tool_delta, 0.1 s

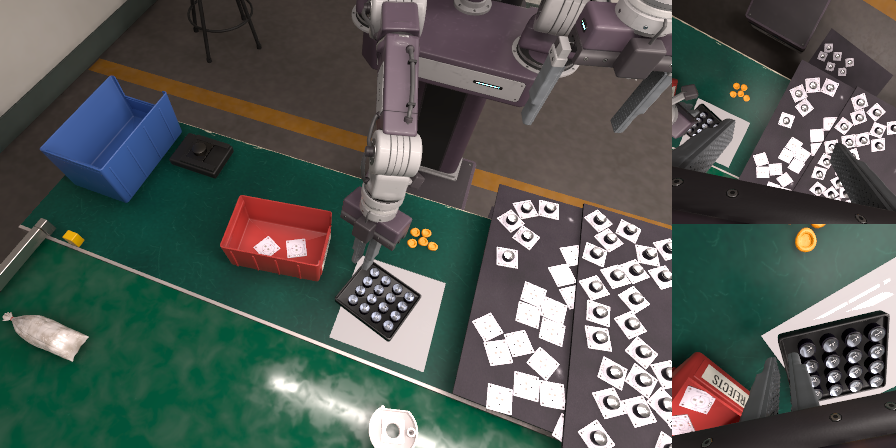R 58 720 339, -12 97 -19, 79 -2 -62, 13. L 326 405 403, -1 100 0, 99 1 -11, 110. Camera 766, 1 87 50, 100 -1 0

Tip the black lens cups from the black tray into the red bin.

R500500499 L501500500
